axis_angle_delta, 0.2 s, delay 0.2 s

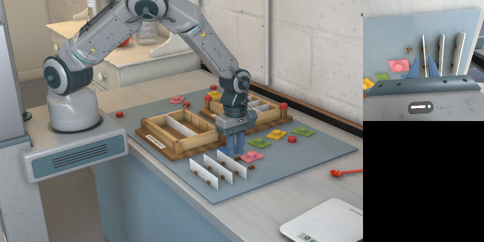R 439 -288 76, 0 0 -100, -100 1 0, 21. Base. Camera -344 -1343 742, 46 80 -39, 85 -52 -5

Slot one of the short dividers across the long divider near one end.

position: -0.4 0.2 -3.3; rotation: 0.00 0.00 -1.00 0.5
base: 0.0 0.0 0.0
